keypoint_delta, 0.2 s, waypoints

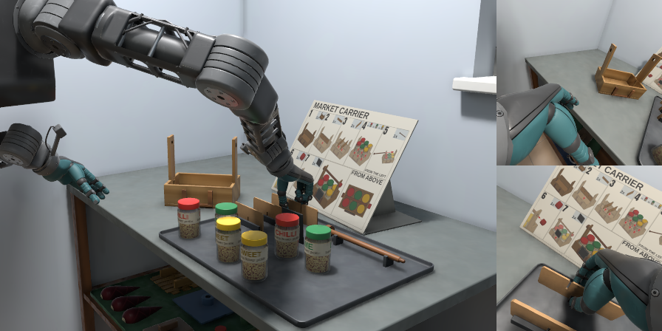R 112 437 1282, -2 99 15, 80 -7 59, 24, tips 15 27 124, 24 66 125, 6 66 125, -10 41 66. L -359 389 1221, 69 72 -3, 11 -15 -98, 96, tips 15 12 123, 21 -106 124, 4 -106 125, -13 -107 122. Base. Camera 474, 0 25 97, 100 0 0

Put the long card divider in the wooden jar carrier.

R500500500505499503495500496t500504500i500497500m500496500r500500500 L500500500 B500500500
